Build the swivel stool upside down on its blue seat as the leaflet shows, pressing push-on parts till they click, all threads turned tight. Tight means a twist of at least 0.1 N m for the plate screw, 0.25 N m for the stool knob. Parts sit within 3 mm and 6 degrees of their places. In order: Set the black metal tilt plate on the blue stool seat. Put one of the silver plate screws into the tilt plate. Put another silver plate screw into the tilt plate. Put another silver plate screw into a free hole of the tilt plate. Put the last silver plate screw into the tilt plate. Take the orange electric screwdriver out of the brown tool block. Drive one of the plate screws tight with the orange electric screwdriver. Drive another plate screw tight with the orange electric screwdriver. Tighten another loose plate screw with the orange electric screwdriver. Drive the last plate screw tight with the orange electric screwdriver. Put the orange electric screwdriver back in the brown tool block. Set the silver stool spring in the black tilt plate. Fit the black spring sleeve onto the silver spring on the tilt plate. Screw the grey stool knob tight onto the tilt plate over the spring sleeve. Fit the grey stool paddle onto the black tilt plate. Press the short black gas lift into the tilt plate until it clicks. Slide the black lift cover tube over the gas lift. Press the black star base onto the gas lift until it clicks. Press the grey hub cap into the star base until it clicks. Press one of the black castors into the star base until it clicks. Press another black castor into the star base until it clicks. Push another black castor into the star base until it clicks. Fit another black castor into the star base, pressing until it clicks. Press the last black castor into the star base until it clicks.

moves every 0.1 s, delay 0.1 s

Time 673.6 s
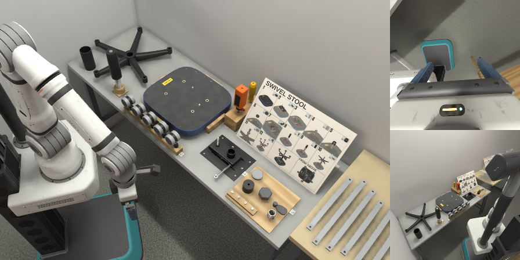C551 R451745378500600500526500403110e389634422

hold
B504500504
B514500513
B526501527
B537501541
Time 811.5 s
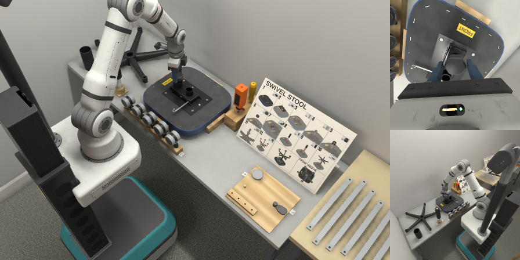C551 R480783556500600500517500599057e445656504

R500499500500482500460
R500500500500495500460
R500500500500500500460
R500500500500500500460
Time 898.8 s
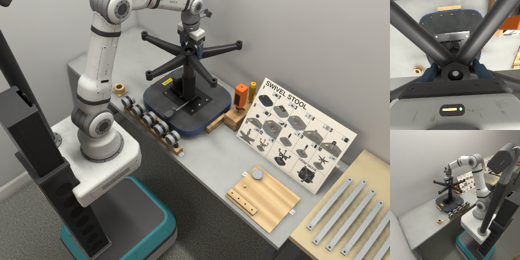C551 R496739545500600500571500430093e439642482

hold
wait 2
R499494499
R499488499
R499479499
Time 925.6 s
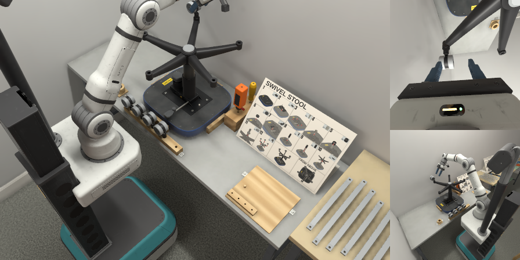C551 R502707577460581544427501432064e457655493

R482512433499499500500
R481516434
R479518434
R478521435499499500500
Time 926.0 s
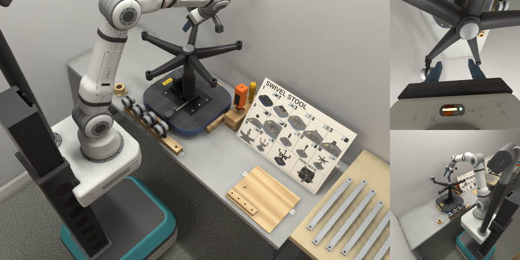C551 R495713551460581544427501432064e446643476

R477524437
R477529440499498500500
R477533442
R479538445
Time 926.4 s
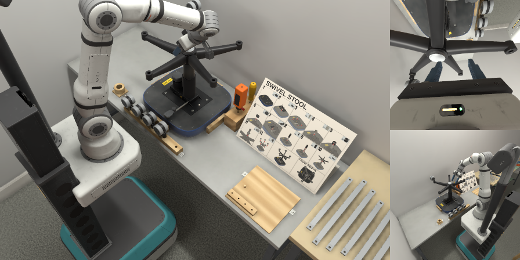C551 R485723526460581543428501431064e435637464

R481543448498499500500
R483549452
R485554456
R487558461499499500500
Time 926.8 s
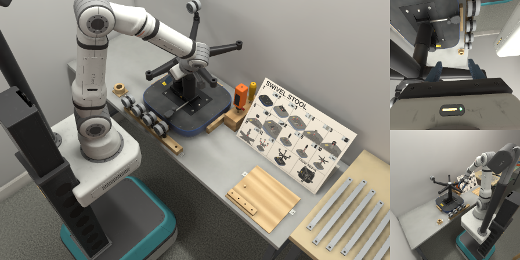C551 R478741506460581542428500430064e433636459

R489559465499498500500
R489562469
R490563472
R489562478
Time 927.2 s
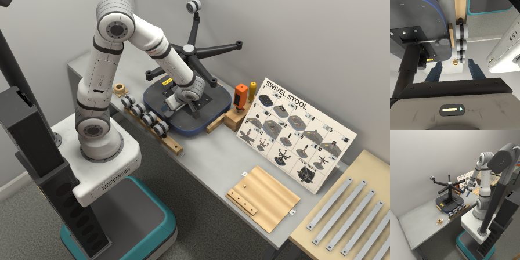C551 R473769491459581541429500429064e451642458

R489558485499499499500
R489546494
R491533499
R493520502
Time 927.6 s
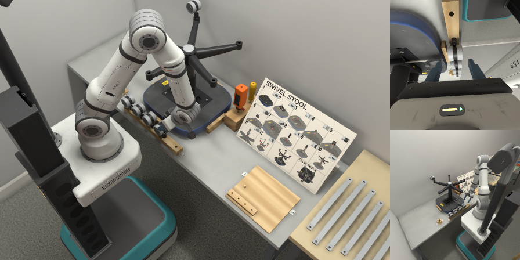C551 R469789487459582541430500429064e468652460

R495512503
hold
R499501501
hold
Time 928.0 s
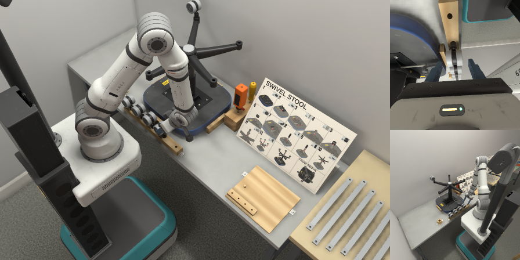C551 R468792488459582540430500429064e471654461

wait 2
R498506503
R495513506
R490522511
R487527513
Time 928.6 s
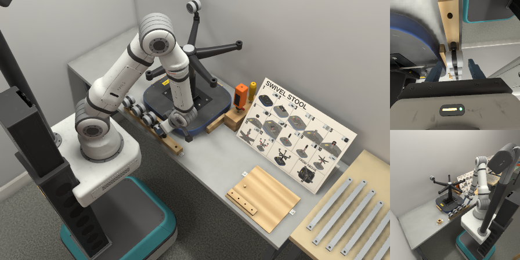C551 R467795490459582540430500429064e475657464

R487525512
R491518508
R495508504
R498502501
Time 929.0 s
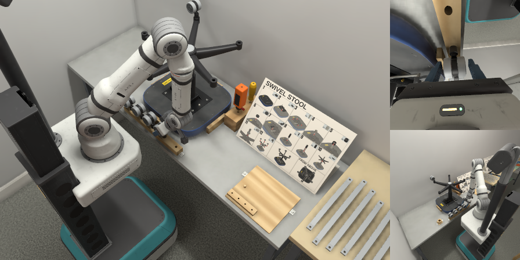C551 R463804494459582540430500429064e480663469

R500500500
R500500500500500500460
R500500500500500500460
R500500500500500500460
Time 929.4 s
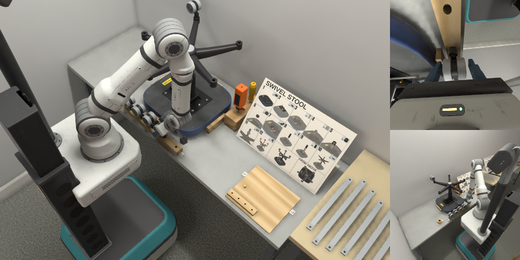C551 R462805495459582541430500429062e481664470

R500500500500500500460
R500500500500500500460
R500499500500500500490
R500499500500500500490
R500499500500500500490
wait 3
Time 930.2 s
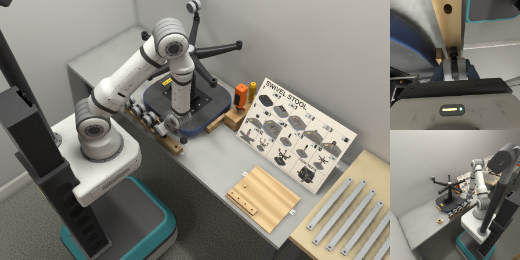C551 R462804495459582541430500429047e481664470

hold
R500485500
R502468499
R510453495
R521447490
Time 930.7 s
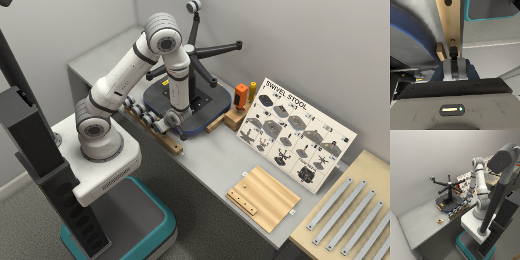C551 R463796494459582540430500429047e476659468

R534445486
R541446482500500501500
R546448480
R548450480
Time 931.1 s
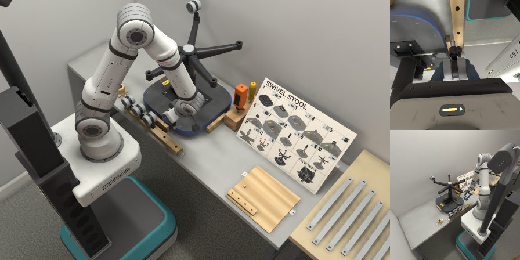C551 R476774488459582540430500429046e458645459

R549451481501500501500
R550451481
R551451481
R552451483
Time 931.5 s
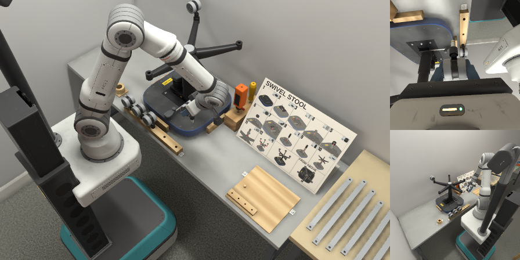C551 R495754480459581541430500429046e453642454

R552451485
R552451487
R551450490501500500500
R549449496
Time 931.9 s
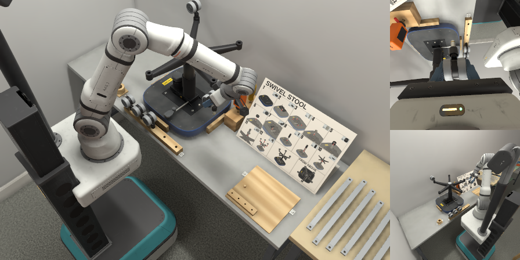C551 R516734474459582541430500429046e457644451

R541450507
R530454518501500501500
R514467524
R502482524
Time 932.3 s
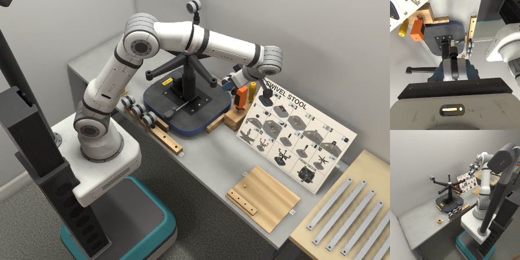C551 R530714477458581541430500429046e464648452

R495493519
R494498511
R497501504
hold
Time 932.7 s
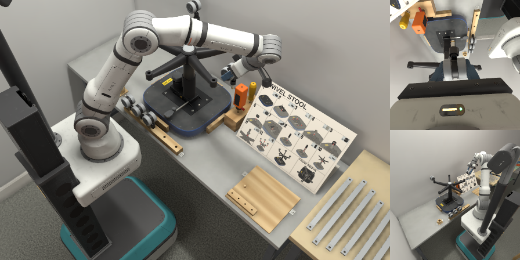C551 R528712484458581541430500429046e463647454

hold
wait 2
R492500508
R482500517
R472501527
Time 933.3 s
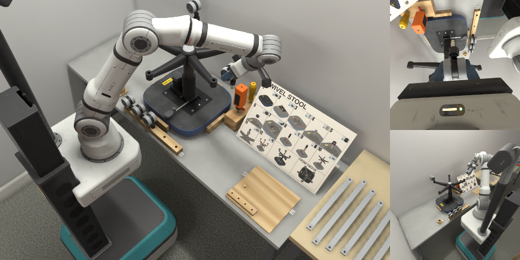C551 R528712485458581542430500429046e462647454

R467502531
R470503529
R477503522
R488503511
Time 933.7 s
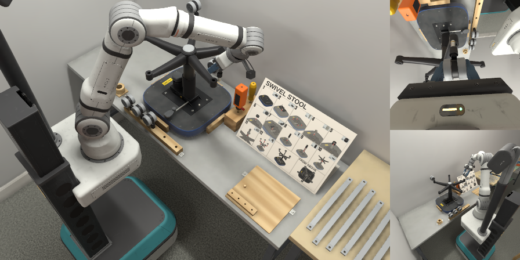C551 R516713496458581541430500429046e452642458

R496503504
hold
hold
hold
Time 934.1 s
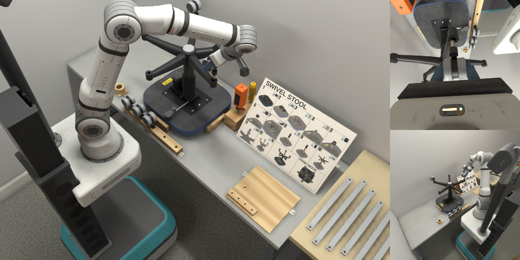C551 R513715499458581542430500429046e450641459

R500501499
R500503499
R500505500
R500506500
R500506500
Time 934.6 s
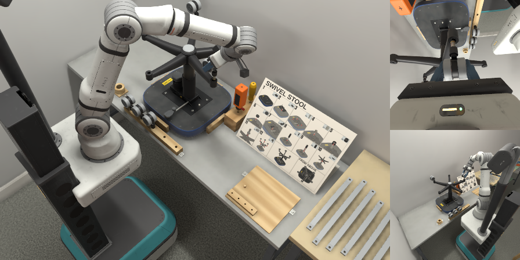C551 R513716499458581542430500429046e451642459

R500506500
R500507501
R500506500
R500506500
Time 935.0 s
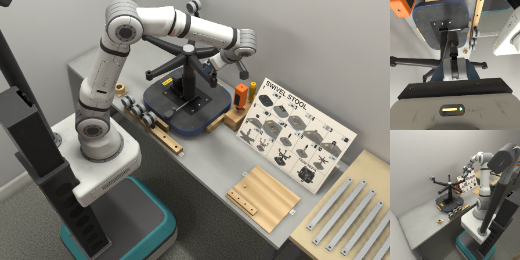C551 R513718499458581541430500429046e451642459

R501505500
R500505500
R500505500
R500506500
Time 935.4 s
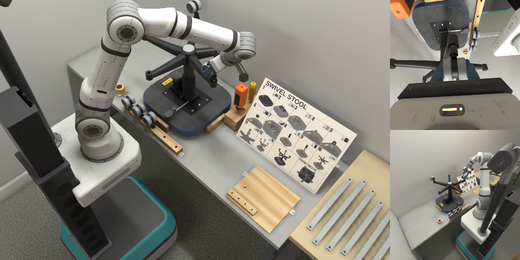C551 R513721499458581541430500429046e452642459

R501507500
R501509500
R501511500
R501513501
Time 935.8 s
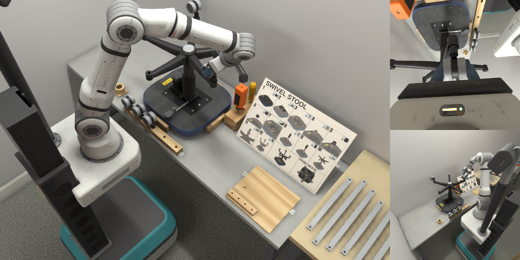C551 R513721499458581542430501429046e453642459

R502501500500500500500
R501500500
R501501500
hold
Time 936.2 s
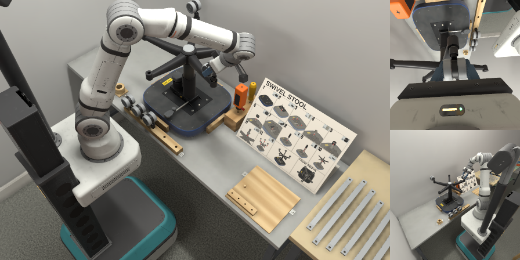C551 R513721499458581542430501428046e452642459

hold
hold
R501500500
hold
hold
hold
hold
R500500500
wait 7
R500500500500500500518
hold
hold
